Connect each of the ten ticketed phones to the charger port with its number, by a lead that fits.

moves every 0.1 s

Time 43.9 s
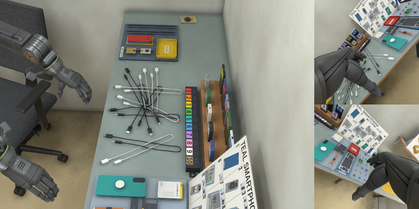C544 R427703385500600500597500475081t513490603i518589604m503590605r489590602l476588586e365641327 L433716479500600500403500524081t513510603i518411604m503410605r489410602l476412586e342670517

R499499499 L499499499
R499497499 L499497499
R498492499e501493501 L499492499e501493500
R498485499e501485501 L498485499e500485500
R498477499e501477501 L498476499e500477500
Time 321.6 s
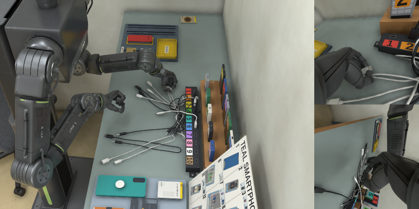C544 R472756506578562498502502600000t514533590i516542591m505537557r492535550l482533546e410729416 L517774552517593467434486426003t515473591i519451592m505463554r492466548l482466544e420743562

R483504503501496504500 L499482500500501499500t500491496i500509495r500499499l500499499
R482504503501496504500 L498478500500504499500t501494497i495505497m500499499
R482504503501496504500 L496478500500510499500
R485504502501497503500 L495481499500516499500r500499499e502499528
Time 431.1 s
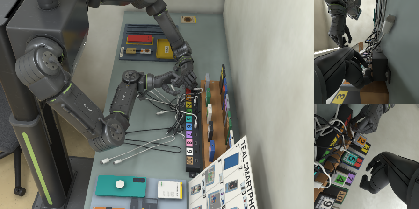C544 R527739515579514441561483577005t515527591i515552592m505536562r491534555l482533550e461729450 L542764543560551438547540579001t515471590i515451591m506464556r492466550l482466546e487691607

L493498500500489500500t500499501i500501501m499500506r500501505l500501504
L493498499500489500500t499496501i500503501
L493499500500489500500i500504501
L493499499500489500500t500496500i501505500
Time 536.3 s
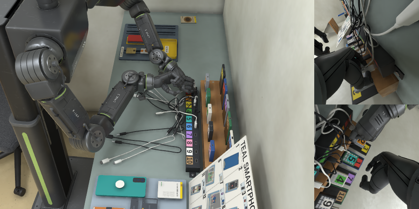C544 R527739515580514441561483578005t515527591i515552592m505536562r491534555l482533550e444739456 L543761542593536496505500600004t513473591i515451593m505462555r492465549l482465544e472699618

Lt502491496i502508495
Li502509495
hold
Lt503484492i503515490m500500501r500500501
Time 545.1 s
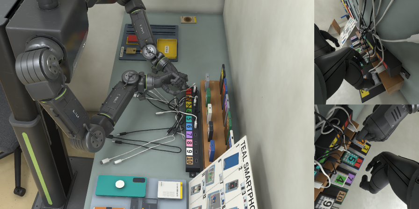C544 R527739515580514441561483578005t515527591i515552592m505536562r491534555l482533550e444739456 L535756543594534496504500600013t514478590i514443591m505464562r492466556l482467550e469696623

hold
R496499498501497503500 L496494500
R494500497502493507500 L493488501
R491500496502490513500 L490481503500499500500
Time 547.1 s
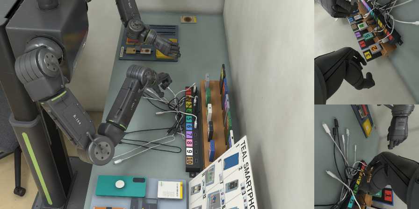C544 R510746519544590494519498598009t514524590i515555592m505536562r491534555l482533550e454731436 L525733567584542535462500592013t514478590i514443591m505464562r492466556l482467550e454680635

R485507513506499523500e517491503
R484508515506501524500e519489502
R485509515506503524500e518489503
R485510516506504524500e516490505
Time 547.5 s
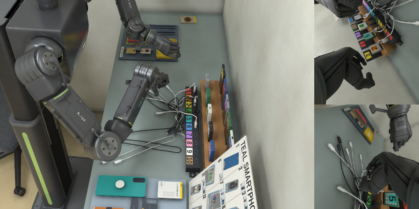C544 R504749524518598499521497598009t514524590i515555592m505536562r491534555l482533550e460728438 L525733567584542535462500592013t514478590i514443591m505464562r492466556l482467550e454680635

R485511517506505523500e514492506
R484511518505505523500e513492507
R485511518505505523500e511494507
R484512517505505523500e507498510
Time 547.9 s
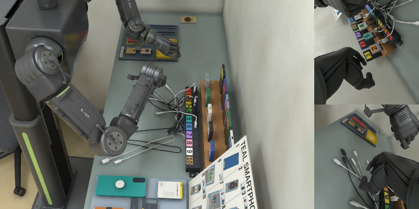C544 R498753530492600505527498596009t514524590i515555592m505536562r491534555l482533550e464725440 L525733567584542535462500592013t514478590i514443591m505464562r492466556l482467550e454680635

R485513517506505523500
R485519517506505523500e498506514
R485526517506504522500e499504512
R489533512504503516500e498504509
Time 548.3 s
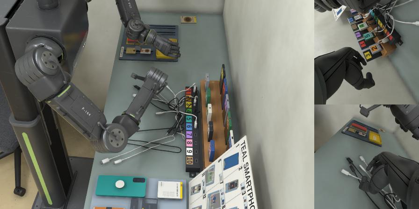C544 R493758535470595511532500595009t514524590i515555592m505536562r491534555l482533550e464726444 L525733567584542535462500592013t514478590i514443591m505464562r492466556l482467550e454680635

R493535507503502510500e496505508
R496526502
hold
hold
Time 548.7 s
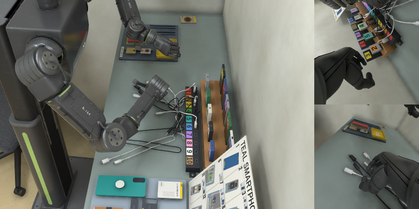C544 R491767537461591514534500594009t514524590i515555592m505536562r491534555l482533550e463727446 L525733567584542535462500592013t514478590i514443591m505464562r492466556l482467550e454680635

R499501499
hold
hold
R491500502500499499500
R483501506i500499500
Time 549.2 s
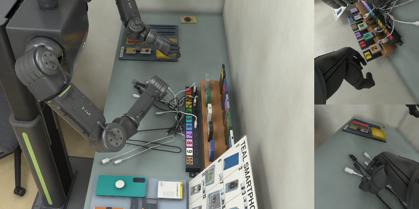C544 R491768538462591513534500594009t514524590i515555592m505536562r491534555l482533550e463728446 L525733567584542535462500592013t514478590i514443591m505464562r492466556l482467550e454680635

R474502509499498498500t500501500
R470504511499498497500
R473508510t500503499i500497499m500500499l500500499
R479512508t500501500i500499500m499500500
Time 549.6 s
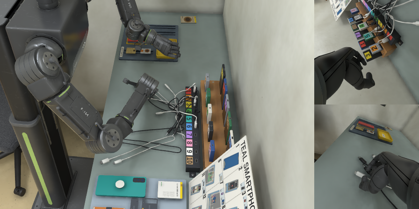C544 R482770541464593512532500595007t514526590i515553592m505536562r491534555l482533550e460730446 L525733567584542535462500592013t514478590i514443591m505464562r492466556l482467550e454680635

R487514504500499499500
R493513501m500500501l501500500
R497511500
R499508500
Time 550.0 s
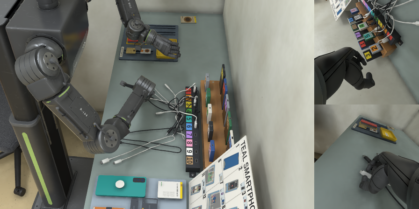C544 R480774542465593512531500595006t514526590i515552591m505536563r491534555l482533550e458731447 L525733567584542535462500592013t514478590i514443591m505464562r492466556l482467550e454680635

R499506499
Rt500502500i500498501 L499500500
Rt500504500i500497501
Rt500504500i500497501
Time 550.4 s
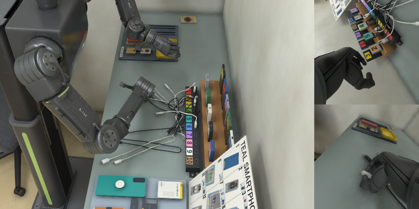C544 R480775542465593512531499595002t514528590i516549591m505536563r491534555l482533550e457732447 L525733567584542535462500592013t514478590i514443591m505464562r492466556l482467550e454680635

Rt500504500i500496501
Rt500501500i500495500
Rt500499500i500499500
Rt500502499i500498498m500500499r500500499l500500499
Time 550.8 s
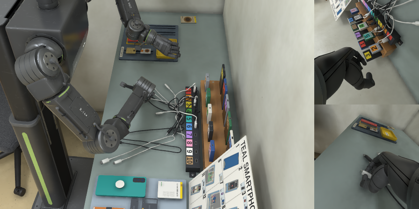C544 R480775542465593512531500595000t515528591i515547592m505536563r491534555l482533550e457732447 L525733567584542535462500592013t514478590i514443591m505464562r492466556l482467550e454680635

Rt501504498i501497497m500500497r500500497l500500498
hold
Rt501505497i501496498m500500497l501500498
Rt500505498m500500497r500500498l501500498
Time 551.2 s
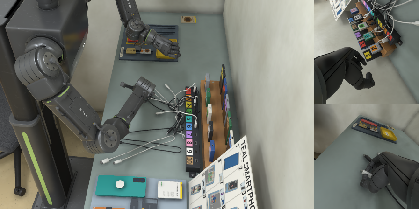C544 R480775542465593512531500595000t515530590i516546591m505537560r491534553l482533548e457732447 L525733567584542535462500592013t514478590i514443591m505464562r492466556l482467550e454680635

Rr500500498
Rm500500497r500500498l500500498
Rr500500498l500500498
Rm500500497r500500498
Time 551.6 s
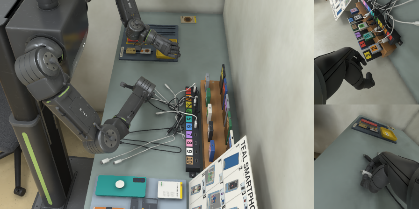C544 R480775542465593512531500595000t514530590i516546591m505537557r492533550l482533545e457732447 L525733567584542535462500592013t514478590i514443591m505464562r492466556l482467550e454680635

hold
R497500499t501506498i501495498m500500498r500501498l500501498
R495498500t501506497i501494498m500500498
R491496501m501500498
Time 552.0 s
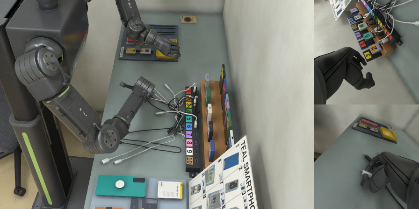C544 R479775542465593511531500595000t514530590i517546591m505537555r492534548l482534544e457732447 L525733567584542535462500592013t514478590i514443591m505464562r492466556l482467550e454680635

R487495502500499501500t501507497i500494497m501500498r500501499l500501499
R481495502500498501500t501505498i500496498
R475497501500496502500t501503499i500498499r500502500l500501500
R470498500501495502500m500500501r500501501l501500501
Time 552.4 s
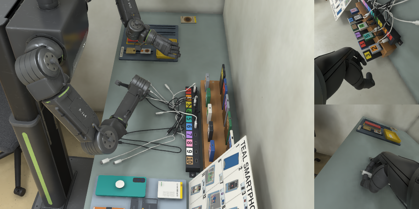C544 R474773543464593511529500596000t514530590i516545591m506537553r492535547l482535543e456732447 L525733567584542535462500592013t514478590i514443591m505464562r492466556l482467550e454680635

R467500499501494502500m499500502r500500502l501499502
R468501499501494502500
R472502499500495502500
R478503500
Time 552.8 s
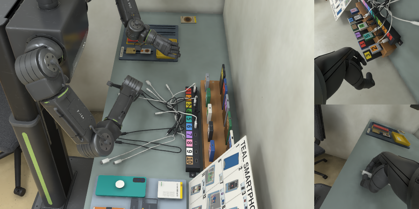C544 R463774543461592509523500597000t515530590i516546592m505537555r492535549l482534545e453734446 L525733567584542535462500592013t514478590i514443591m505464562r492466556l482467550e454680635

R484504500
R489503500
hold
hold
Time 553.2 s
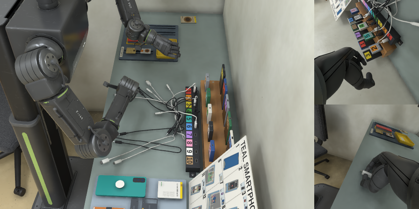C544 R460775543460591508522501598000t515530590i516546592m505537555r492535549l482534545e451735445 L525733567584542535462500592013t514478590i514443591m505464562r492466556l482467550e454680635

R498500499
hold
hold
hold
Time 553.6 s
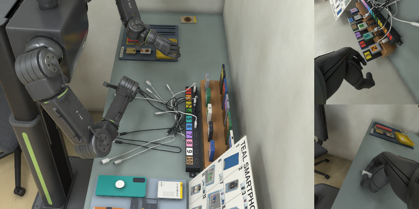C544 R460775543460591508522501598000t515530590i516546592m505537555r492535549l482534545e451735445 L525733567584542535462500592013t514478590i514443591m505464562r492466556l482467550e454680635

hold
R499501500
hold
hold
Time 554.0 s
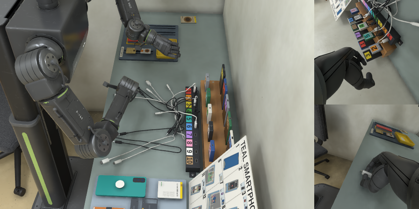C544 R460775543460591508522501598000t515530590i516546592m505537555r492535549l482534545e451735446 L525733567584542535462500592013t514478590i514443591m505464562r492466556l482467550e454680635

Ri500496498
Rt501505498
Ri501495498m500500499r500501499l500501499
Rt501506498r500501498
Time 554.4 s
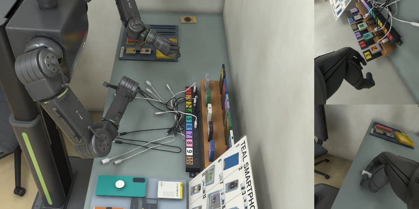C544 R460775543460591508522501598000t515530590i516545591m505537555r492535549l482535544e451735446 L525733567584542535462500592013t514478590i514443591m505464562r492466556l482467550e454680635

Rt500503499i500497499r500500499
Rt499500500i499500500m500500501r500499501l500499501
Rt500499500i500501500m500500501l500499501
Rt500498500i500502500
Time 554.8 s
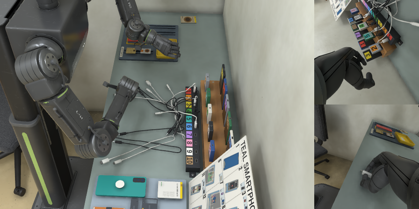C544 R460775543460591508522501598000t515529590i516546591m505537555r492535549l482534545e451735446 L525733567584542535462500592013t514478590i514443591m505464562r492466556l482467550e454680635

Rt500497500i499503500
Rt500496500i499503500
Rt500493500i499508500m500500502r500500502l500500501
Rt500493501i499509501m500501503
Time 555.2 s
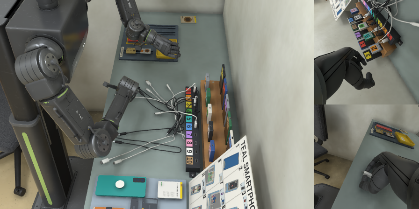C544 R460775543460591508522501598007t515525590i515551591m505537556r492535550l482534545e451735446 L525733567584542535462500592013t514478590i514443591m505464562r492466556l482467550e454680635

Rt499494501i499509501m500501503l500500501
Rt499496501i499506501m500500504r500500502l500500501
R499497499t499499501i499503501m500499505r500499504l501499505
R500491499t499501500i500499500m500499503l501499504
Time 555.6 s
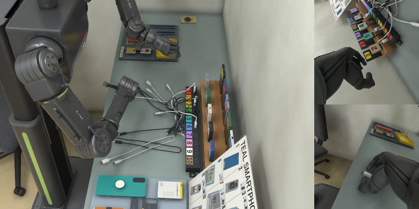C544 R460775543460591508522501598014t514521591i514557591m505537561r492534554l482533548e451735446 L525733567584542535462500592013t514478590i514443591m505464562r492466556l482467550e454680635

R503482500500501500500t500505499i501495499m500499500r500500501l501499502
R509473501500503499500t500507497i501492497m500500497r500500497l500500498
R517473503500508499500t500500501i500501500m500500501r500500501l500500501
R526479505500515499500t500497501l500500501
